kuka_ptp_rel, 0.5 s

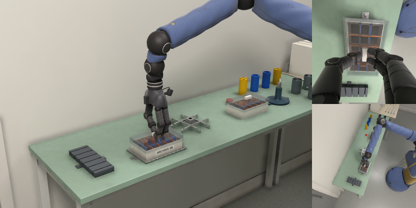R joints 109 19 -117 95 -68 18 8, 793 -33 89, -3 0 -100, -92 39 2, 11, tips 0 -16 176, 15 18 178, -15 18 178. Torso joints 640. Base. Camera 29 1232 794, 48 -79 -37, -86 -52 -1

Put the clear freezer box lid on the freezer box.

PTP_REL {A1 2.71, A2 1.50, A3 0.97, A4 2.59, A5 0.03, A6 0.01, A7 1.21}
GRIP(34.6)
SET_thumb({thumb_x 0.0, thumb_y -12.9, thumb_z 0.0})
SET_index({index_x 0.0, index_y 10.0, index_z 0.2})
SET_middle({middle_x 0.0, middle_y 9.0, middle_z 0.2})
